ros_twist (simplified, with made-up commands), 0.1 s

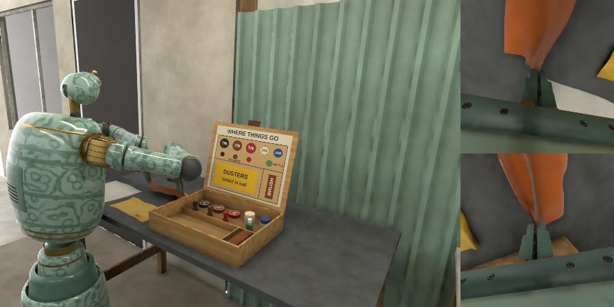R 488 -199 72, 22 1 -98, 97 7 22, 4. L 464 38 75, 22 2 -98, -97 -8 -22, 3. Base. Camera -424 -1270 599, 74 63 -23, 65 -76 4

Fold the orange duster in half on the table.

right_twist: {linear: {x: -0.051, y: -0.008, z: -0.064}, angular: {x: 0.01, y: -0.22, z: 0.00}}
right_gripper: {position: 0.000}
left_twist: {linear: {x: -0.060, y: -0.004, z: -0.068}, angular: {x: 0.02, y: -0.23, z: 0.00}}
left_gripper: {position: 0.000}
cmd_vel: {linear: {x: 0.000, y: 0.000}, angular: {z: 0.00}}
